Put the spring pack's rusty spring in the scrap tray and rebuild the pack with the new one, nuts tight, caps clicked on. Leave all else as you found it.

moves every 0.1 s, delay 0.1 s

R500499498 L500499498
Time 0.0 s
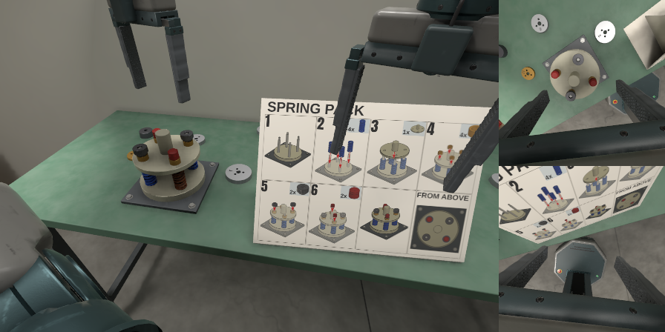C538 R544549314500600500583500444128e612518278 L451546372500600500583500444128e384492320 E535538

E491499
E468497
E435493
E401490
E373487
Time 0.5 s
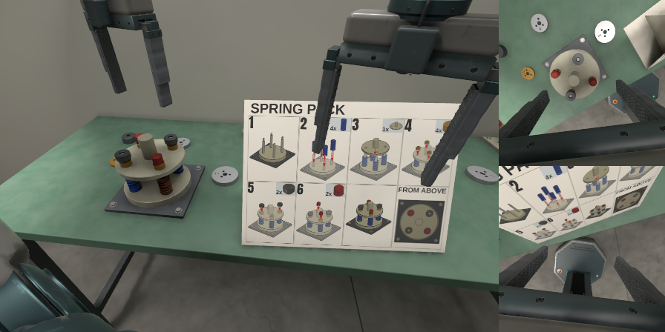C537 R531549319500600500590500457128e603518294 L430546363500600500590500457128e372493302 E526537

E357485
E354485
E366486
E391489
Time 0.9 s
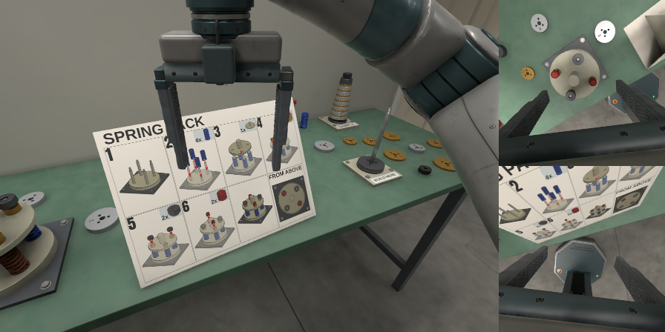C534 R483550323500600500600500506128e558519336 L374547312500600500600500506128e352494231 E497534

E426493
hold
hold
hold
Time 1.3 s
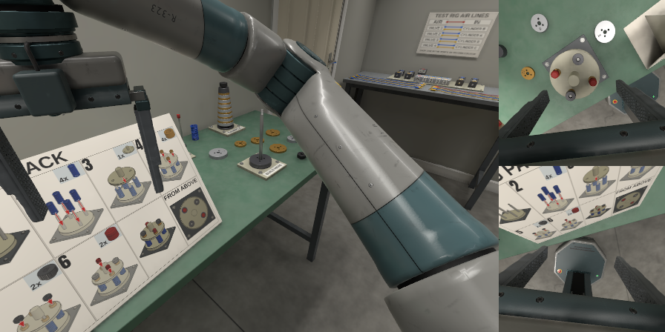C532 R448551310500600500590500543128e513520350 L351548259500600500590500543128e361495176 E475532

hold
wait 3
R501497500 L501496500
R501490500e499492500 L501490500e499491502
R501481500e499483500 L502480500e499481502
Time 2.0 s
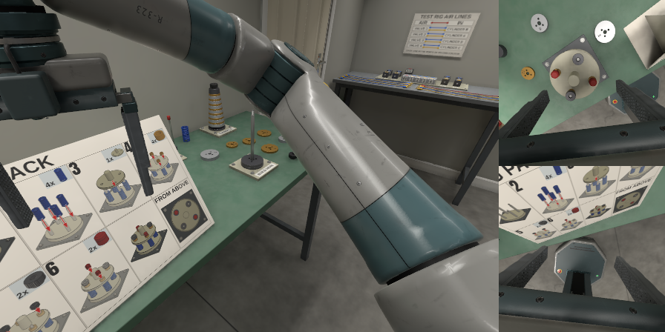C532 R447551309500600500590500544128e511520350 L350548256500600500590500545128e362495173 E474532

R502472499e499474500 L502471499e500473502
R502466499e499470499 L502466499e501470502
R502467499e499471499 L502467499e501470503
R502469499e499472499 L501468500e500471503
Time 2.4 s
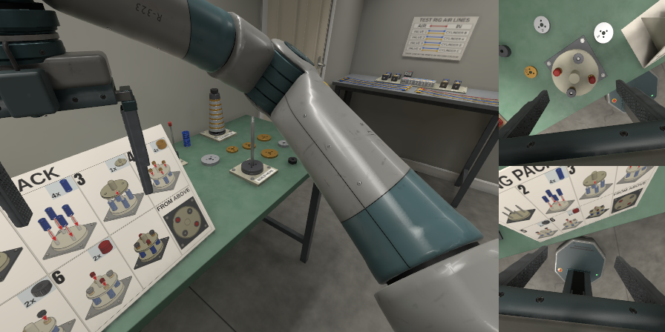C532 R447550309500600500590500544128e511518350 L350547256500600500590500545128e363493173 E474532

R502472499e499474500 L501471500e499472502
R501475500e499475501 L501474500e498474502
R501481500e500480502 L502481499e497478501
L502489499
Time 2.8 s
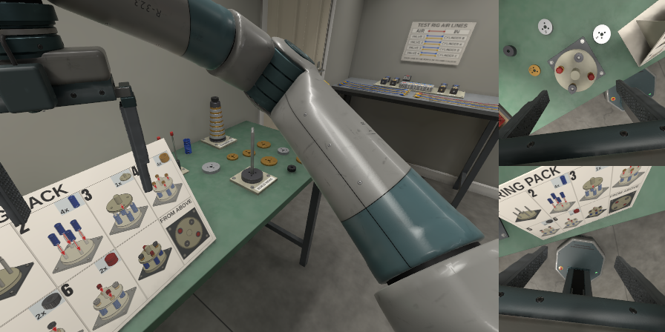C532 R447550309500600500590500544128e511518350 L350547256500600500590500545128e363493173 E474532

hold
hold
hold
R502498499
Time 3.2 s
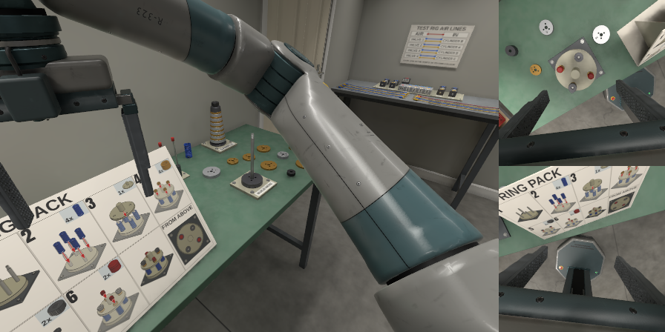C532 R447551309500600500590500544128e511520350 L350548256500600500590500545128e362495173 E474532

hold
hold
B503500506
B509499520
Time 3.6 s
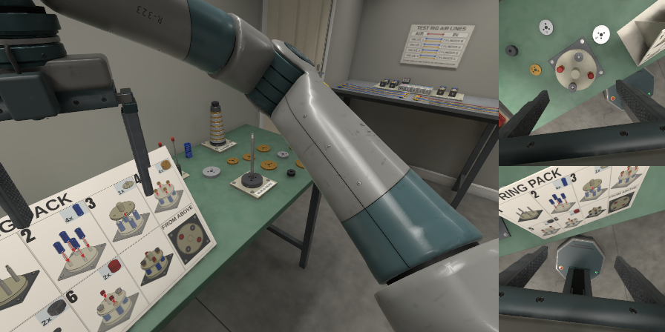C532 R447551309500600500590500544128e511520350 L350548256500600500590500545128e362495173 E474532

B517498537
B523497551
B528497562
B532496570
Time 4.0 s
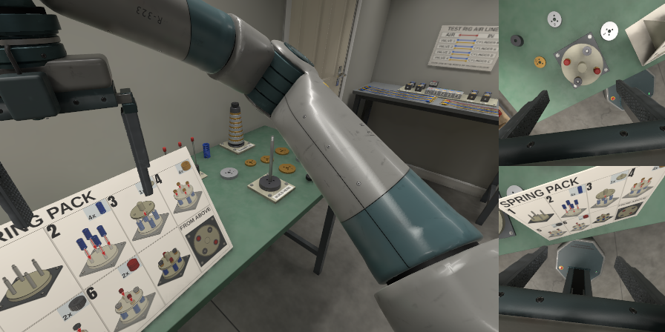C532 R446551309500600500590500544128e507520352 L350548256500600500590500545128e362495171 E474532

B533496573
B532497571
B528498565
B524498554
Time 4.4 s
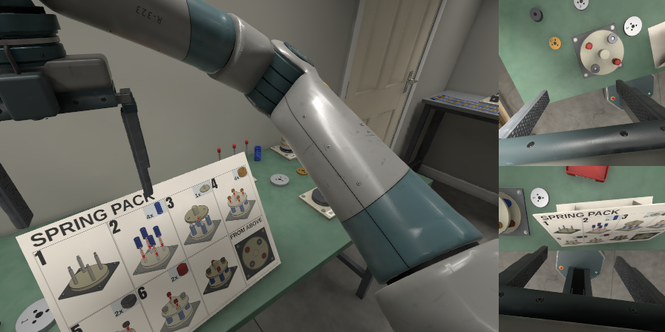C532 R447551309500600500590500544128e507520351 L350548256500600500590500545128e363495170 E474532

B518498540
B511498523
hold
hold
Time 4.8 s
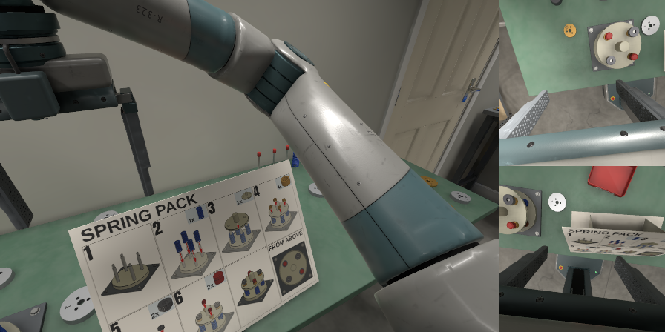C532 R447551309501600500590500544128e512520350 L351548256500600500590500545128e363495172 E474532

hold
hold
hold
hold
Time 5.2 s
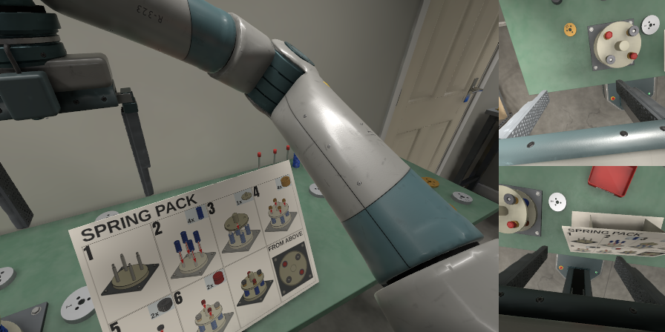C532 R447551309500600500590500544128e511520350 L350548256500600500590500545128e362495173 E474532

hold
hold
hold
hold
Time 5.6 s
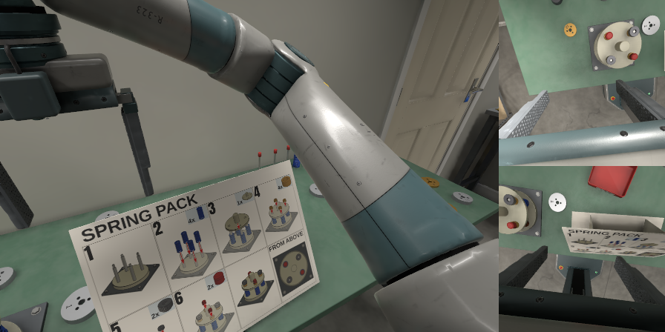C532 R447551309500600500590500544128e511520350 L350548256500600500590500545128e362495173 E474532

hold
E507501
E529506
E562514
E595522
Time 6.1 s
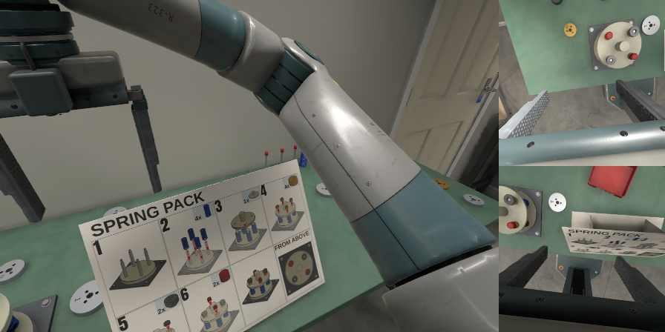C533 R451551312500600500592500539128e518520349 L352548264500600500592500540128e360494181 E477532

E619527
E625528
E613526
E583519
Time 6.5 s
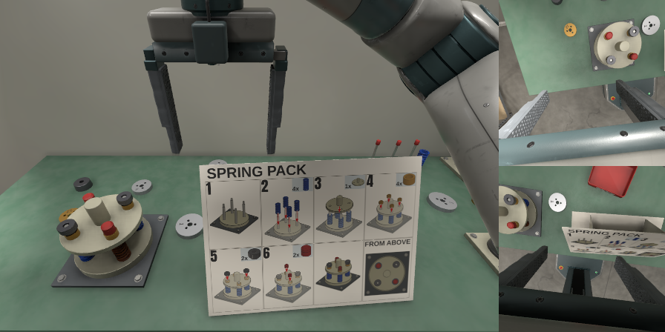C540 R500548325500600500599500488128e577517324 L391545334500600500599500488128e355492258 E508539

hold
hold
hold
hold
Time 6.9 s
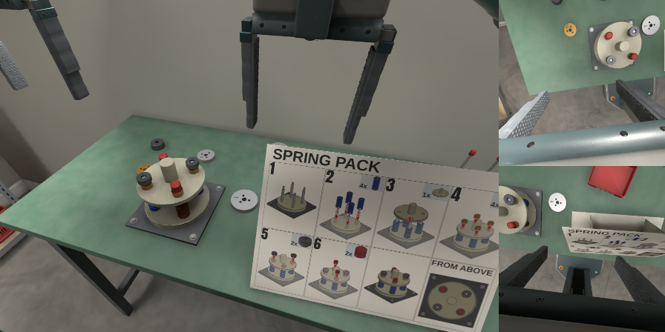C542 R516547324500600500596500472128e591516310 L410544351500600500596500472128e362491282 E517541

hold
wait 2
Re502494497
Re506480489
Re510466481
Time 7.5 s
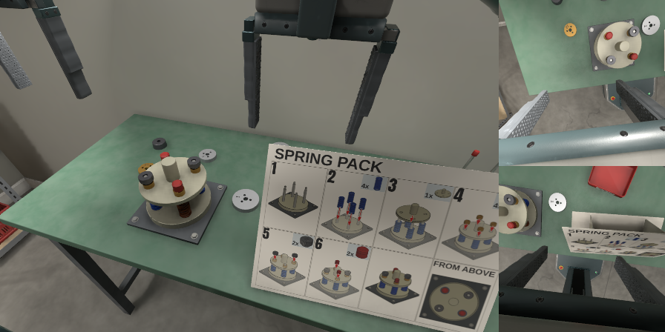C542 R516547324500600500596500472128e592514309 L410544351500600500596500472128e362491282 E517541

Re510457475
Re508455473
Re504455471
Re501456470
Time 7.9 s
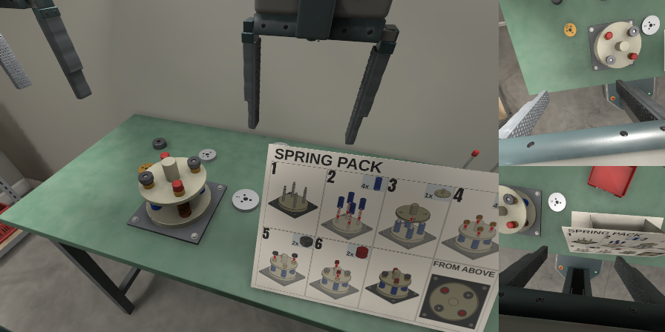C542 R516548324501600500596499472128e595500301 L410544351500600500596500472128e362491282 E517541

Re498457470
Re494458469
Re491459469
Re487461469
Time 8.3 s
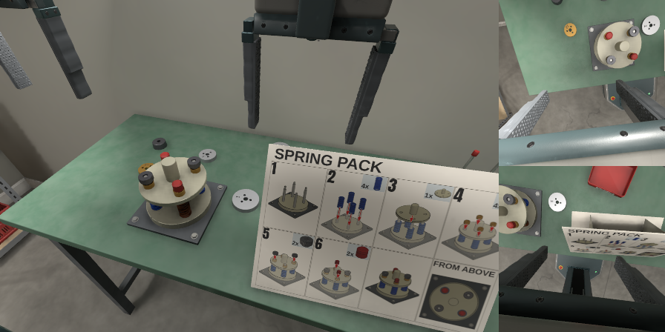C542 R516547324500600499596499472128e595489293 L410544351500600500596500472128e362491282 E517541

Re484462469
Re481464469
Re478465469
Re476469471
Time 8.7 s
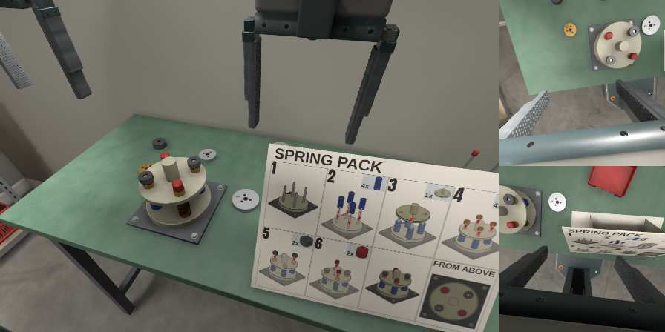C542 R516547324500600499596500472128e589473279 L410544351500600500596500472128e362491282 E517541

hold
hold
hold
hold
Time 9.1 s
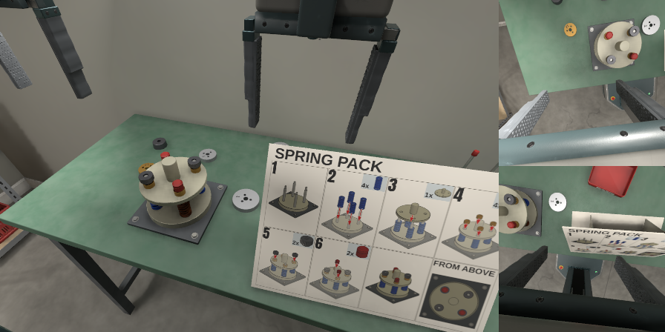C542 R516547324500600500596500471128e585467274 L410544351500600500596500472128e362491282 E517541

hold
hold
L501499498
L506498501
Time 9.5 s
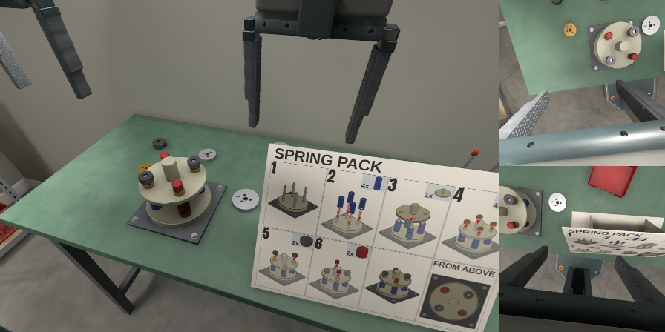C542 R516547324500600500596500471128e585467274 L410544351500600500596500472128e362491282 E517541

L512500504500500500480
L522511509
L531526514500500500465
L538538517
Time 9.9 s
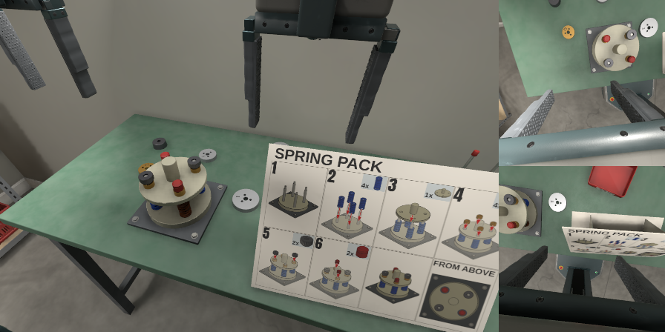C542 R516547324500600500596500471128e585467274 L414546353500600500596500472093e364489284 E517541

L541545519501500500479
L542548519
L543548519501500499483
L542546518
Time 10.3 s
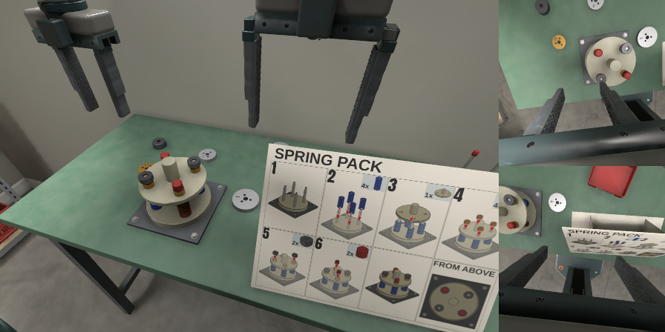C542 R516547324500600500596500471128e585467274 L429563361499600499596501472050e374486297 E517541

L539544517501500499492
L533540515
L528535512
L520529508
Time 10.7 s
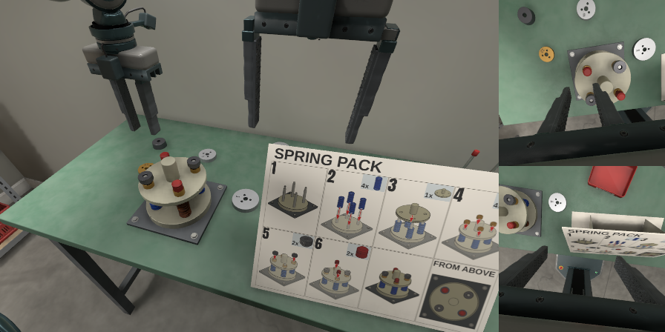C542 R516547324500600500596500471128e584467274 L440577366499600500596501472042e383487308 E517541

L512523504
L506515501
hold
hold
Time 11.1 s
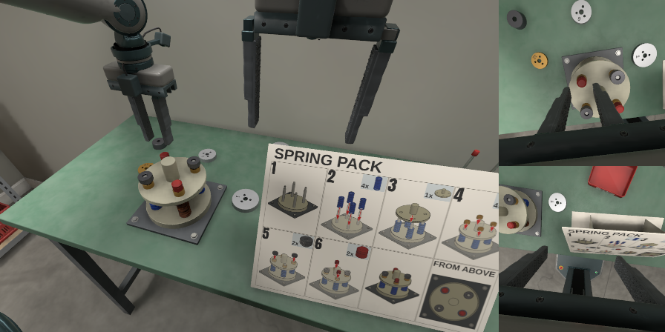C542 R516547324500600500596500471128e584467274 L443583368500600500596500472042e385488312 E517541

hold
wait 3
L501497498
hold
hold
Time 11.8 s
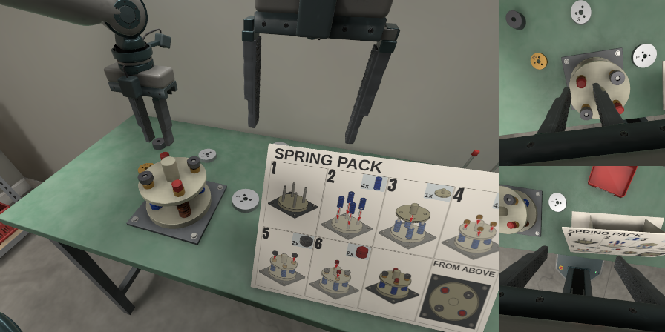C542 R516547324500600500596500471128e584467274 L443584368500600500596500472042e385488312 E517541

hold
hold
L500509499
L500519499500500500497
L500529499
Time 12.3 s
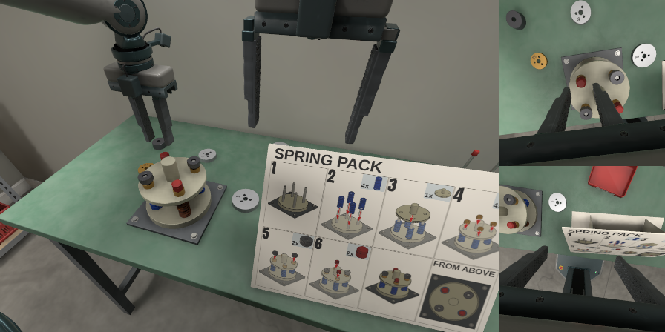C542 R516547324500600500596500471128e584467274 L443584368500600500596500472042e385489313 E517541

L500531500
L501528500
L501522500
L501514499
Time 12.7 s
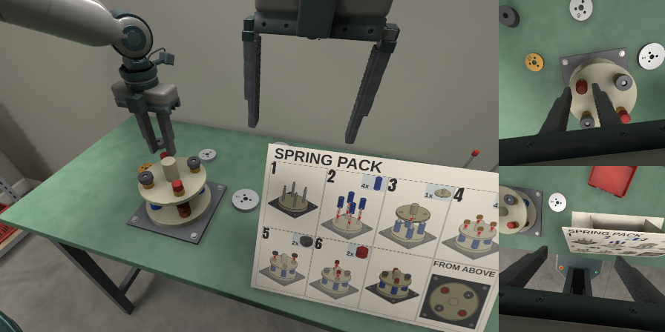C542 R516547324500600500596500471128e584467274 L443594368500600500596500472039e385491316 E517541

hold
hold
L501499498500500500461
hold
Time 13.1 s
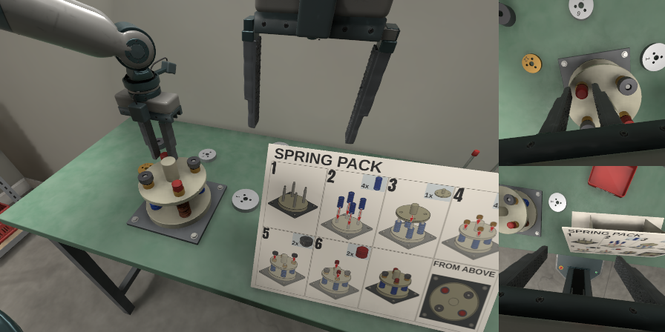C542 R516547324500600500596500471128e584467274 L443597368500600500596500472039e386493317 E517541

hold
hold
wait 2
L501488499
L499477499
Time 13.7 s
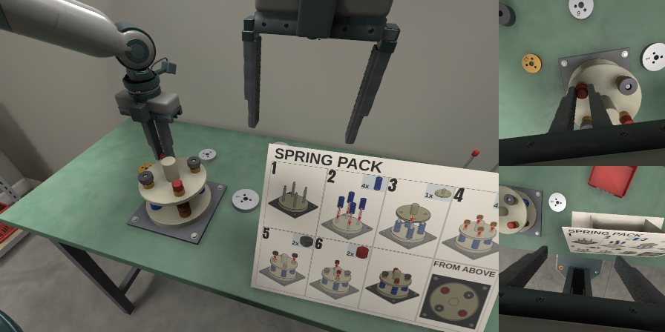C542 R516547324500600500596500471128e585467274 L443597368500600500596500472022e386492317 E517541

L493465500
L483465501
L471488503
L460515505
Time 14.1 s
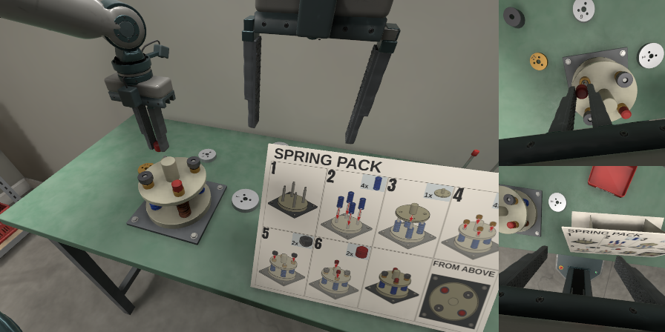C542 R516547324500600500596500471128e584467274 L439587369500600500596500472022e381491312 E517541

L454538507
L453547507
L454549507
L455548506
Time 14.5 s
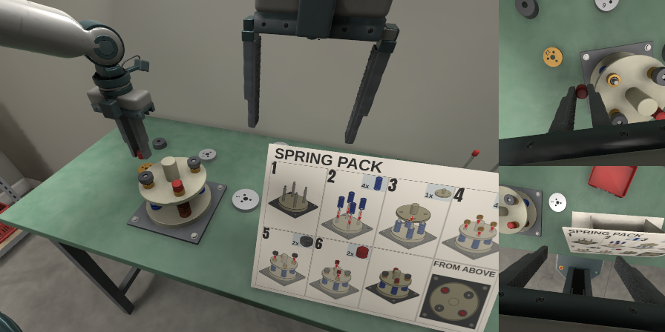C542 R516547324500600500596500471128e585467274 L424601371501600499596499472022e372501311 E517541

L457546505
L459544505
L464540505
L470535504
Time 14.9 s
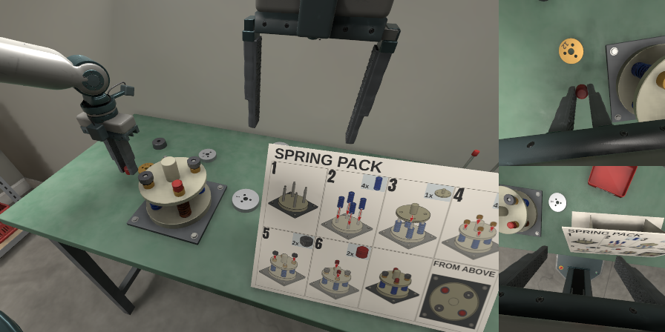C542 R516547324500600500596500471128e585467274 L411615373501600500596499472022e367509311 E517541

L480529502
L488524500
L495517500
L498512499
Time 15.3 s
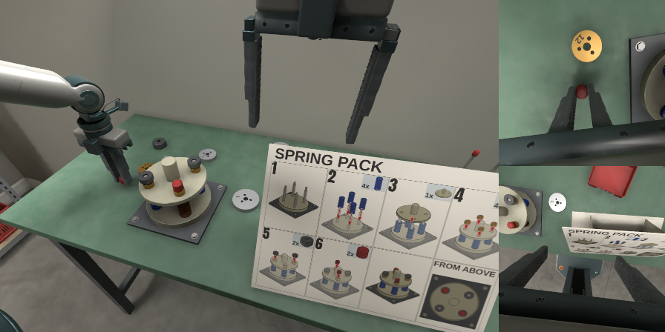C542 R516547324500600500596500471128e585467274 L404626374500600500596500472022e364517312 E517541

hold
hold
hold
L500499499500500500514
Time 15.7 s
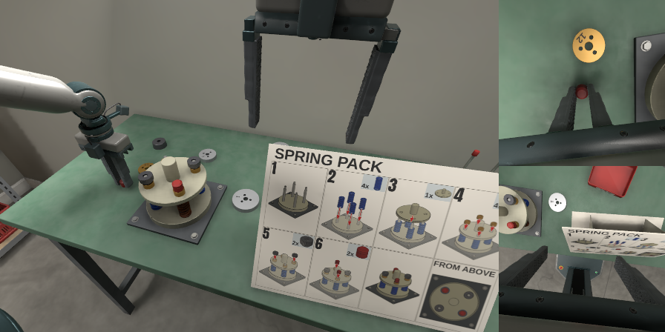C542 R516547324500600500596500471128e585467274 L404628374500600500596500472022e364517312 E517541

hold
hold
L501499499
L501497498
L501488498
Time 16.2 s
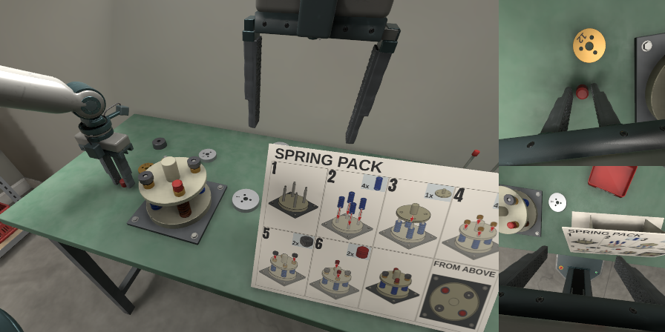C542 R516547324500600500596500471128e585467274 L404628374500600500596500472036e364517312 E517541

L501476498
L501460499
L501447499
L502437498
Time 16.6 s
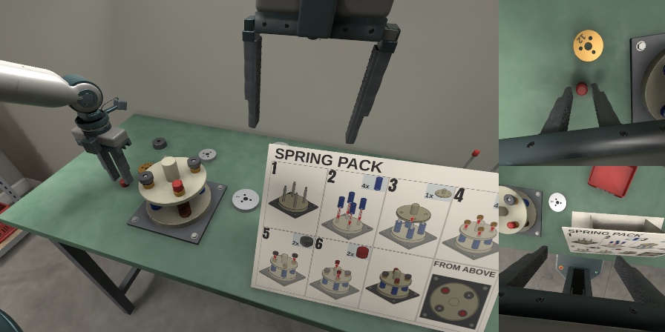C542 R516547324500600500596500471128e585467274 L404622374500600500596500472036e363515310 E517541

L506433496
L517436489
L529444481
L542457473
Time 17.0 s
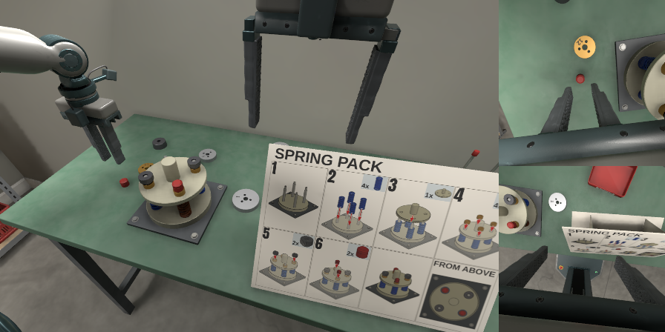C542 R516547324500600500596500471128e585467274 L406601373500600501596500472036e363508304 E517541

L551469468
L556477465
L559481463500500500503
L559482463
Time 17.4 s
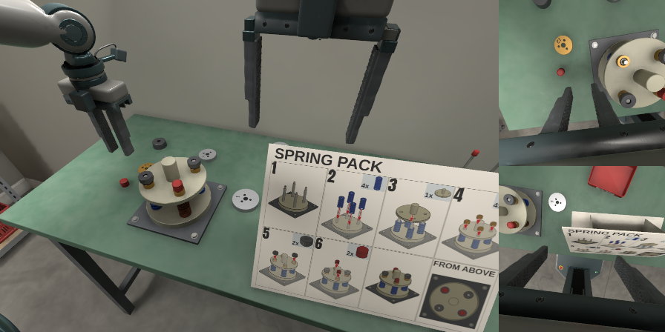C542 R516547324500600500596500471128e585467274 L423588363500600501596501472036e370495302 E517541

L560482463
L559483463
L559487463499500499500e533476510
L554500466e526492519
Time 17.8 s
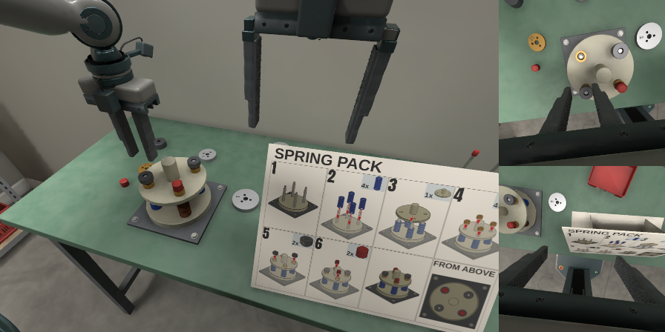C542 R516547324500600500596500471128e585467274 L440583353499600501596501472039e378487303 E517541

L546515471e519508529
L530530481e513516531
L517537490e509517527
L507535496e507515521
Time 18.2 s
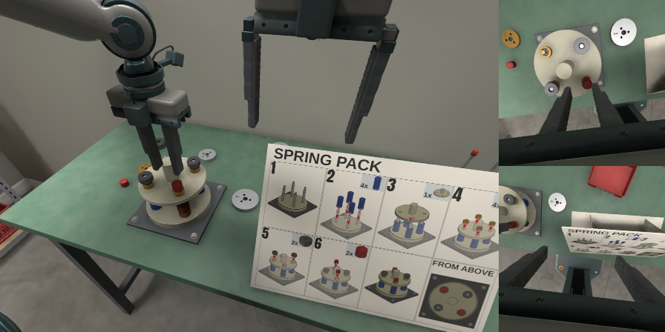C542 R516547324500600500596500471128e584467274 L455586344499600500596501472039e385485310 E517541

L503528497
L501517497
L501508498
hold
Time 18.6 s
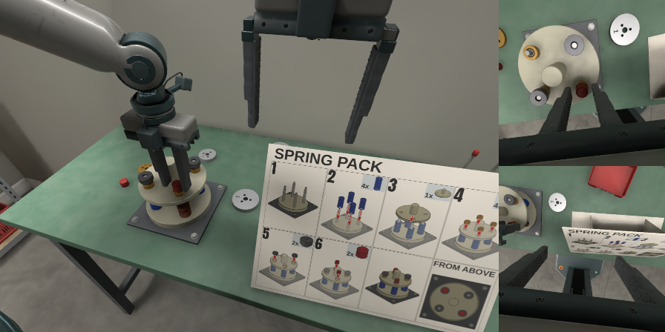C542 R516547324500600500596500471128e584467274 L457597342500600500596500472039e387489315 E517541

hold
hold
L501499499500500500490
L501500500500500500461
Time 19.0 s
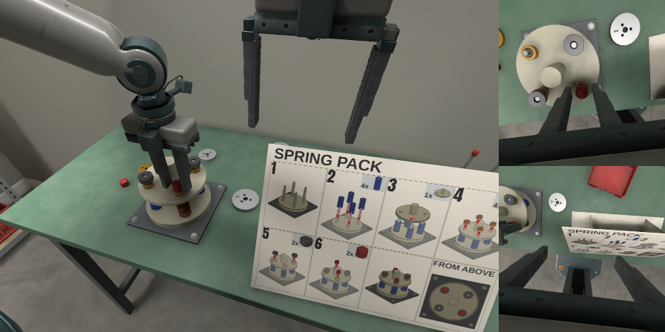C542 R516547324500600500596500471128e584467274 L457597343500600500596500472038e387489316 E517541

hold
hold
hold
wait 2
L501490499
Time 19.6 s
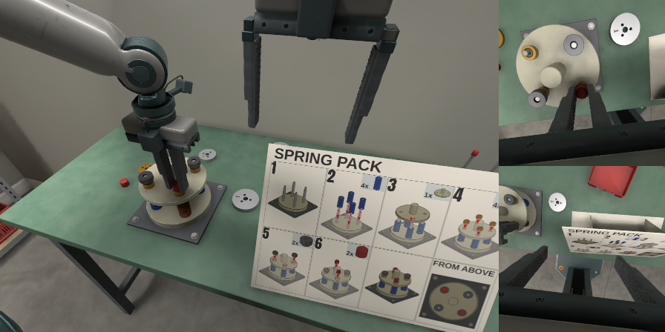C542 R516547324500600500596500471128e584467274 L457597343500600500596500472022e387490316 E517541

L500479500
L496463501
L488456502
L472465505
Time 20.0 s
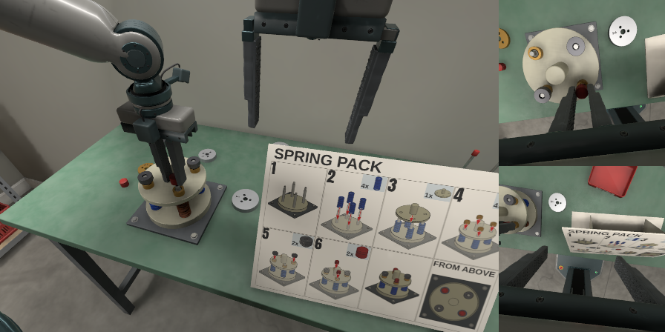C542 R516547324500600500596500471128e584467274 L456591343500600500596500472022e386488313 E517541

L456482509
L444500513
L439511515e454539483
L438516515
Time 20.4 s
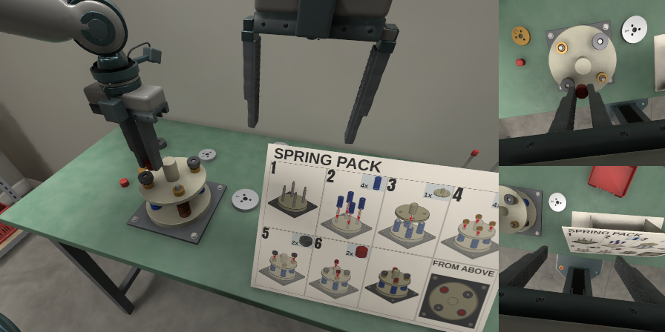C542 R516547324500600500596500471128e584467274 L442585347501600500596499472022e374492305 E517541

L438517515
L439518515
L439518515
L439521514
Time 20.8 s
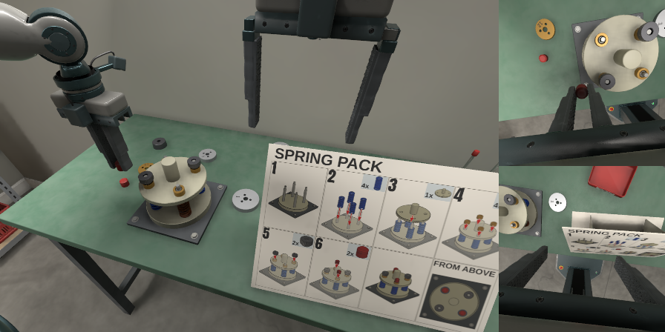C542 R516547324500600500596500471128e585467274 L422590352501600500596499472022e359507298 E517541

L441525514
L450535512e477549489
L461545509
L476552505
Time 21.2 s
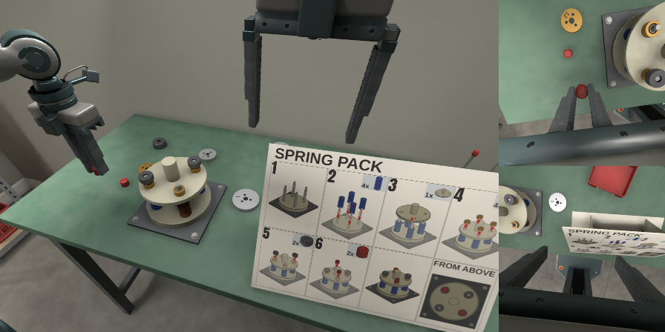C542 R516547324500600500596500471128e585467274 L404600357501600500596498472022e349523292 E517541

L488554502
L496549500
L500543498
L500534499
